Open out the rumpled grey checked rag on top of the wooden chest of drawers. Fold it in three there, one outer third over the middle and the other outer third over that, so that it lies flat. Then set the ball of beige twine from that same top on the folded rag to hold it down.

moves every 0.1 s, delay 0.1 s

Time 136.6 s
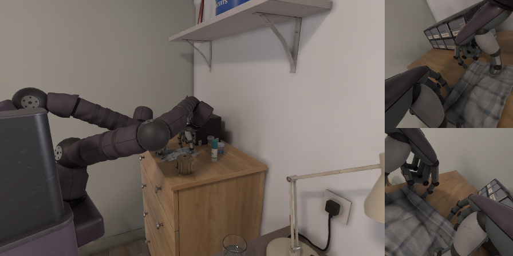C515 R495595512495600507443492582041t515502639i515580641m507535580r491532570l478532563e473543407 L468594499519598507496508400042t515499639i515419641m506465580r491468570l478468562e377521419

R500501497t500502501i500497500 L498501497
R500500498t500507501i500491499m500500497r500500498l500500498 L498501496t500502500i500501499
R500500498t501513500i501485497m500500496r500500496l500500497e502506500 L498501496t499497500i500505499m500500499r500500499l500500499
Rt501515499i501485497m500500496 L499501497501500500500t499492500i500511498m500500496r500500496l500499497
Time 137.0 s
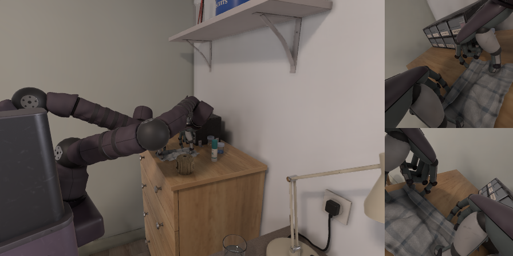C515 R496595512496600506443493582035t515505640i515576640m507535579r491532570l478532562e473543407 L468595498519598505496506400036t516495639i515423641m506465580r491468570l478468562e377521419

Rt500509499i500493499m500500496r500500496l500501497 Lt500486500i501516497
Rt500502500i500499501m500500496r500501496l500501497 Lt500485499i501514497m500500496r500500496l500499497
Rt500498500i500502501m500500496l500501497 Lt500491499i501507499m500500496r500499496l500499497
Rt500501500i500499501m500500496r500501497l500501497 Lt499498500i499500501m500500496
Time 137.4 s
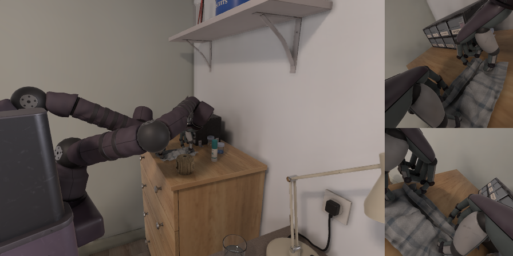C515 R496595511496600506443493582016t515518639i516563638m507535574r491533564l478533558e473544407 L468595497519598506496506400017t516483639i516439637m506465575r491468566l478467559e377520418

Rt499501500i499499501m500501498r500501498 Lt499500501i499500502m500500496r500499497l500499497
Rt499500500m500501500r500501500l500500499 Lm500500496r500499497l500499497
Rt500501500i500499500m500501503r500500502l500499502 Lm500499498
Ri500499500m500500504r500499503l500499503 L498500500t499499500i500502501m500499501r500499500l500501500
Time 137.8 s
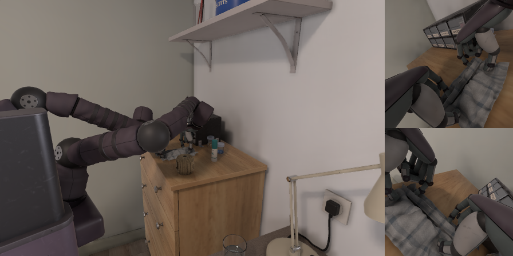C515 R496595511496600506443493582016t515518639i515563640m507535570r491534561l478534555e473544407 L468595497519598506496507400013t516480639i515440639m506465571r491467562l477466556e377520418

Rr500499503 Li500501501m500500502r500500502l500501502
R499500499t500498501i500503501m500499503r500499503l500500502 L498500498t499501500i500498501m500501504r500501504l500501503
R500500497t500494501i500508501m500499504r500499504l500499503 L498500496t499505500i500492500m500501506r500502506l500501505
R501500495499500499500t500492501i500511501m500500505r500499505l500499504 L498500493t499507500i500489500m500500507r500501507l500501506
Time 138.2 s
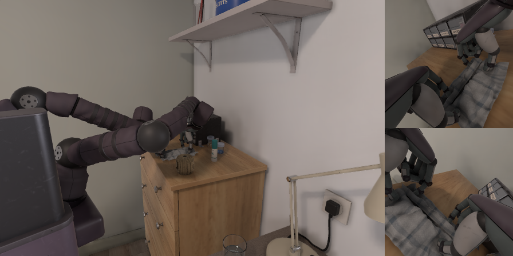C515 R496595511496600506443493582015t515519639i515562640m507535575r491533565l478533558e473544407 L468595497519598506496507400012t516479639i515441640m506464572r491466563l478467556e377520418

R502500494t500492500 L499500492t499507500m500500506r500501505l500501505
Rt500493500 L499500493t499506501
R501501496t500494500 L499501495t499505501
Rt500495500 L499501496t499505501
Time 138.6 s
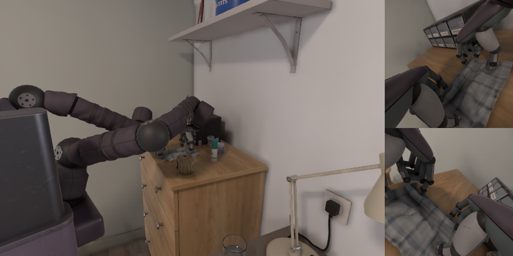C515 R497595510497600505443494582027t515512640i515573641m507535579r491532570l478532562e473544406 L467595495519598506496507400022t515485639i515430640m506465579r491468570l478468563e377519417

hold
hold
hold
R498497500499500499500t500501500i500495499 L499498499499500500500
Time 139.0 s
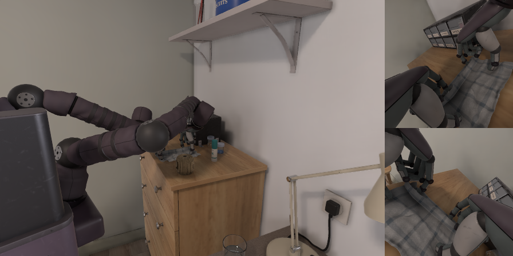C515 R497595509497600505443494582030t515509639i515573641m507535579r491532570l478532562e473544406 L467595494519598506496507400024t515487640i515430640m506465580r491468570l478468563e377518416

R498493500498500499500t501508500i501489498m500500497r500501497l500500498 L498494499497500500500
R499490498496500498500t501514499i501484496m500500496r500500496l500500497 L499492498495500500500
R500489495495500497500t500499500i499505500m500500501r500500501l500500501 L500490497494500500500t500500499
R502491491495501496500i499511502 L502492494494500500500t500495499i500503500
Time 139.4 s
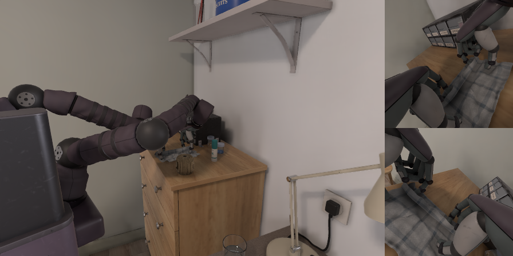C515 R497593509498600502443497582014t516519639i516560638m507535576r491532567l478532560e472542407 L468593494519598503496504400027t515489640i515430640m506465580r491468570l478468563e376519417

R503495489496500497500 L503495491494500500500t501489499i501508499m500500497r500499497l500500497
R504499487497500498500 L504499489t500497500i500503500m501500500r500500501l500500499
R504503487498500498500 L503502489497500500500t500502501i499496501m500500501r500500501l500500501
R503506489 L503505491i499494501l500500502
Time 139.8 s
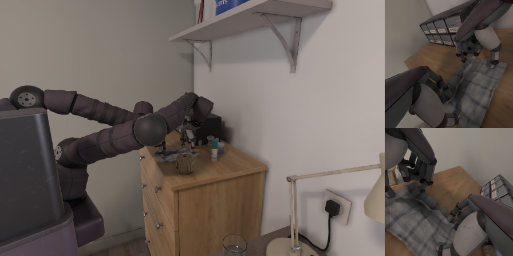C515 R498592505501600498443502582029t515511639i515573641m507535580r491532570l478532563e471539406 L469592491519598497496498400018t515483639i516435640m507465579r491468569l478468561e376520419

R502507492 L501506493t500503500
R500505495 L500505496
R499502498 L499501498
R499494499 L499494499
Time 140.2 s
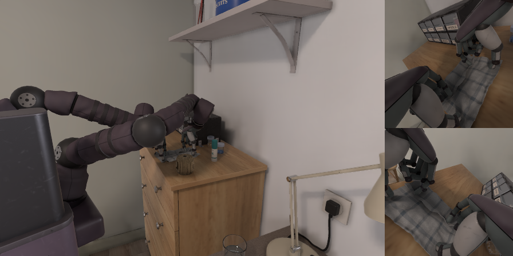C515 R500594503502600497443503582029t515510639i515573641m507535580r491532570l478532563e470539404 L470594489518598496496497400024t515487640i515430641m506465580r491468570l478468563e377520418

R498486500500500501500 L498487500501500499500
R498477501501500501500 L498478501
R498473502502500501500 L497473502502500500500
R498478502502500501500 L498478502502500500500
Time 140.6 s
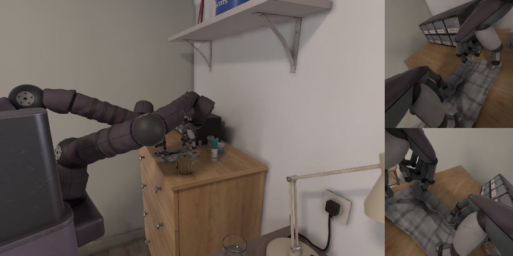C515 R499590503501600498443502582029t515510639i515573641m507535580r491532570l478532563e470538404 L470590489519598497496498400025t515487640i515430641m506465580r491468570l478468563e376519417

R498486501
hold
L498498500
hold
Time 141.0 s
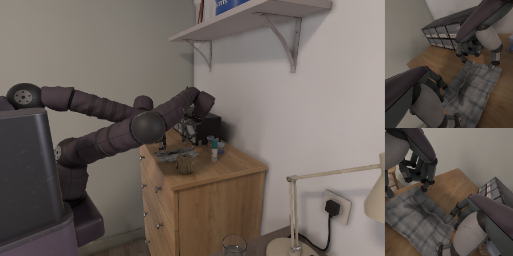C515 R499586503501600499443501582029t515510639i515573641m507535580r491532570l478532563e470537405 L470586489519598498496499400025t515487640i515430641m506465580r491468570l478468563e376518417

hold
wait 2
R495499509501500501500t500505500i500495500 L495499508501499500500
R490499518502500502500 L492499517503498500500e500507508
R485499529504500502500 L489499527504496500500e500509510
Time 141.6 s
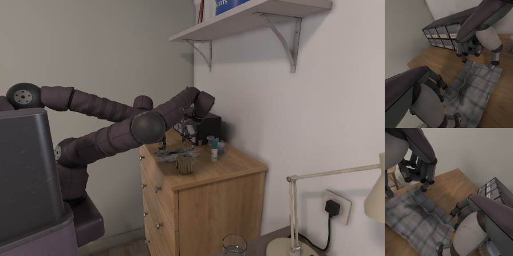C515 R499585504500600500443500582026t515512639i515571641m507535580r491532570l478532563e470537405 L469586490519598499497500400025t515487640i515430641m506465580r491468570l478468563e375517417

R482500536505500503500t500502500i500496499e509507518 L487500532505495500500e501511511
R481502538506500504500t501509499i501489497m500500497r500500497l500500497e510510519 L487502535506495500500
R482505537507500505500t500501500i500497499m499500500r500500499l500500499e511516517 L487506533508495500500
R487513526509500506500t500498500i500504501m500500501r500500501l500500501 L490514524509496500500
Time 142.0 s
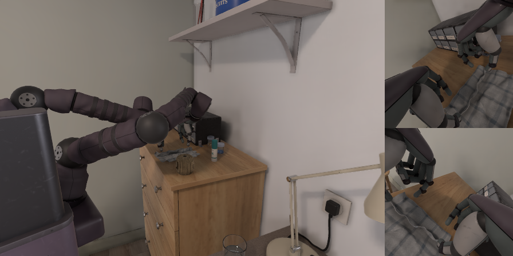C515 R494586515496600505443494582015t516519639i516562639m507535578r491532569l478532561e472538410 L466586500518598505501505400025t515487640i515430641m506465580r491468570l478468563e375520420

R492519513510500506500r500500502l500500502 L494520512510497500500
R498518499508500505500 L498519500509499500500
R502512491 L501512491e506498491
R504505486501500501500 L503505487e503498494
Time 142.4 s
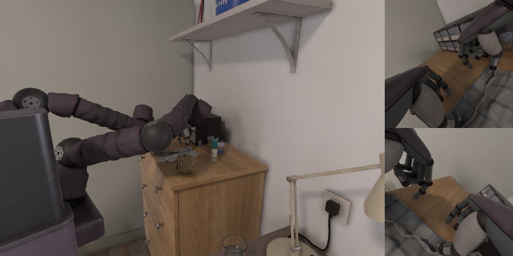C515 R491591520490599514444483581022t515515639i515568641m507535580r491532570l478532563e475545410 L465591505518597515504515401025t515487640i515430641m506465580r491468570l478468563e377521419

R505502485499500499500 L504503486500500499500
R504502486496500497500 L504503487496500499500
R504504488493500495500 L504504490492500499500
R502506492491500493500 L502505493490500499500
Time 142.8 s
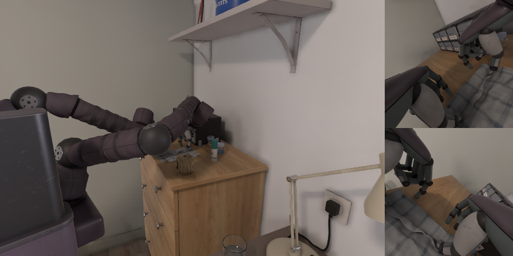C515 R493592516491599514444484581022t515515639i515568641m507535580r491532570l478532563e474547407 L466593501518597516504515401025t515487640i515430641m506465580r491468570l478468563e378520417

R500507495490500493500 L501506497489500500500
R499505497492500494500 L499504498492500500500
R499502499 L499501500
R498494500498500499500 L499494500
